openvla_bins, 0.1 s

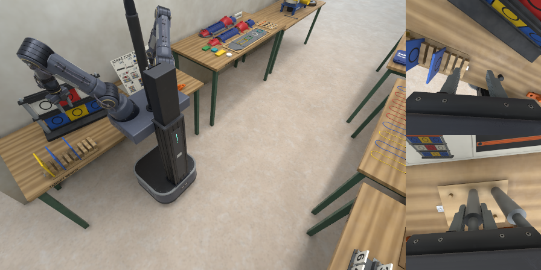R -396 -495 1715, -1 65 76, 66 -56 49, 27. L -827 -166 1215, -2 64 77, 39 -70 60, 50. Base. Camera 1825, 2 -65 -76

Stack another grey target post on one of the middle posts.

126 120 116 129 126 126 41 128 128 128 128 128 128 115 128 128 128
